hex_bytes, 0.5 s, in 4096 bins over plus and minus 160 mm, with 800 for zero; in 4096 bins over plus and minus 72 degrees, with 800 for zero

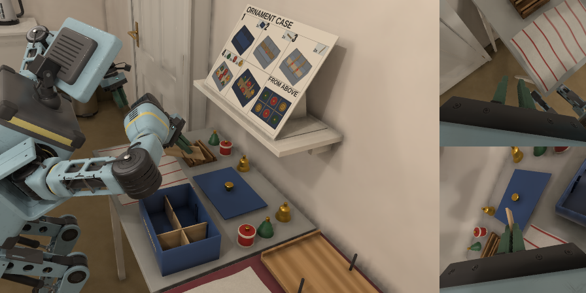R -61 642 1024, 65 75 10, -31 38 -87, 3. L -367 656 1381, 38 91 -18, -37 -3 -93, 22. Base. Camera 1587, 3 52 85, 100 -7 0

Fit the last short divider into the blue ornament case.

A88C7A7327B2676500FF3800800800800800800CDC800800800
